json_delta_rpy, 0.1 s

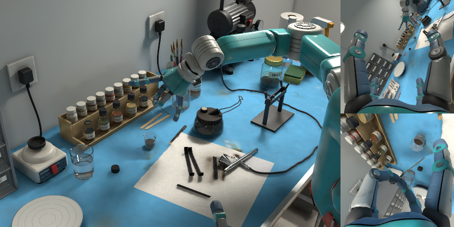R 437 -551 149, 64 -12 -76, 16 99 -2, 0, tips 0 -4 113, 81 0 119, 0 6 112, -85 0 117. L 401 82 294, 12 -99 -7, -99 -11 -10, 126, tips 0 73 123, 73 0 123, 0 -73 123, -73 0 123. Camera 506 482 787, -9 -83 -55, -100 10 2

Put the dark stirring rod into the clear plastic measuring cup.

{"right": {"position": {"x": 10.0, "y": -0.9, "z": -9.3}, "rotation": {"roll": -0.3, "pitch": -1.2, "yaw": -0.1}}}
